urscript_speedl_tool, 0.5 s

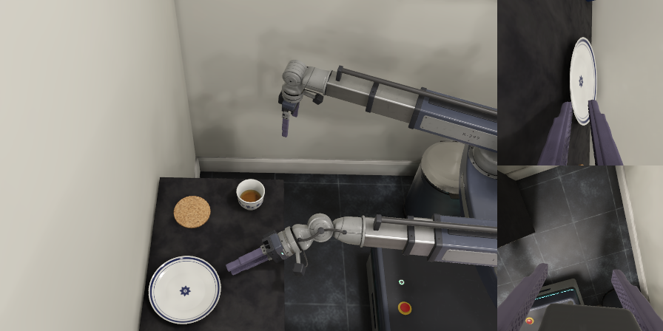R 127 1521 1206, -1 100 0, 40 0 92, 80. L -45 1362 621, -90 33 -30, -31 -94 -10, 19. Camera 2270, 0 83 56, 100 1 0

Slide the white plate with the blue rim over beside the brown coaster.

speedl(in_tool([0.000, 0.000, 0.000, 0.00, 0.00, 0.00]), a=5) # right
rq_move(0) # right
speedl(in_tool([0.000, -0.014, 0.059, 0.14, 0.00, 0.00]), a=5) # left
rq_move(193) # left
